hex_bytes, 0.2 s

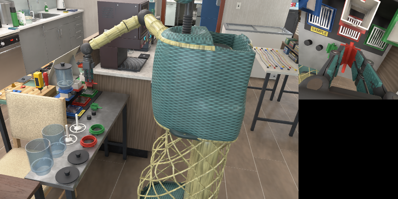R -426 733 1702, 0 100 0, 14 0 99, 29. Base. Camera 952, 2 46 89, 100 -4 0

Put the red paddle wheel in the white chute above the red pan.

9D57D160E7F57FA829FF5800800800
